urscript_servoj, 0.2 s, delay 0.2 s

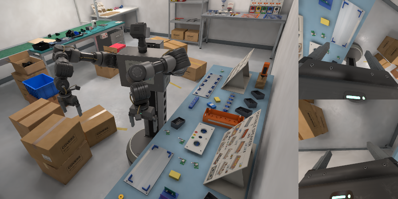R joints 119 28 -113 86 -84 26 144, 571 -270 236, 0 0 -100, 0 100 0, 110. L joints 124 16 -120 70 -84 37 138, 604 228 289, 0 0 -100, 0 -100 0, 110. Torso joints 680. Base. Camera 1216 538 931, -75 -33 -57, -36 93 -6
servoj([2.0772, 0.4954, -1.9675, 1.5083, -1.4614, 0.4483, 2.5195]) # right
rq_move(0) # right
servoj([2.1652, 0.2812, -2.0990, 1.2290, -1.4613, 0.6459, 2.4005]) # left
rq_move(0) # left
set_torso([0.680])
set_base([0.000, 0.000, 0.0000])

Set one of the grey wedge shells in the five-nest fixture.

servoj([2.0808, 0.5019, -1.9634, 1.5226, -1.4626, 0.4463, 2.5277]) # right
servoj([2.1704, 0.2893, -2.0900, 1.2489, -1.4627, 0.6397, 2.4134]) # left
set_base([0.106, -0.002, -0.0389])
